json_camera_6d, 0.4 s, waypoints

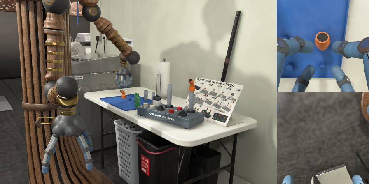R -267 257 975, -2 98 20, 58 -16 80, 195, tips 0 -110 179, 109 0 179, 0 109 179, -109 0 179. L -138 -58 2366, -2 98 20, -98 -5 18, 52, tips 0 36 179, 36 0 178, 0 -36 179, -36 0 178. Base. Camera 547, 2 -98 -20
{"right": {"position": [-0.267, 0.257, 0.975], "rotation": [-0.815, -0.132, 0.564, 0.579, -0.156, 0.801], "gripper": 0.195, "thumb": [0.000, -0.110, 0.179], "index": [0.109, 0.000, 0.179], "middle": [0.000, 0.109, 0.179], "ring": [-0.109, 0.000, 0.179]}, "left": {"position": [-0.138, -0.058, 2.366], "rotation": [-0.182, 0.194, -0.964, -0.983, -0.051, 0.176], "gripper": 0.052, "thumb": [0.000, 0.036, 0.179], "index": [0.036, 0.000, 0.178], "middle": [0.000, -0.036, 0.179], "ring": [-0.036, 0.000, 0.178]}, "base": [0.000, 0.000, 0.000]}

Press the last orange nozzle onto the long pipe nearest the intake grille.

{"right": {"position": [-0.268, 0.257, 0.975], "rotation": [-0.815, -0.131, 0.564, 0.579, -0.156, 0.801], "gripper": 0.195, "thumb": [0.000, -0.110, 0.179], "index": [0.109, 0.000, 0.179], "middle": [0.000, 0.109, 0.179], "ring": [-0.109, 0.000, 0.179]}, "left": {"position": [-0.139, 0.032, 2.384], "rotation": [-0.182, 0.196, -0.964, -0.983, -0.054, 0.175], "gripper": 0.053, "thumb": [0.000, 0.036, 0.179], "index": [0.037, 0.000, 0.178], "middle": [0.000, -0.036, 0.178], "ring": [-0.036, 0.000, 0.178]}, "base": [0.000, 0.000, 0.000]}
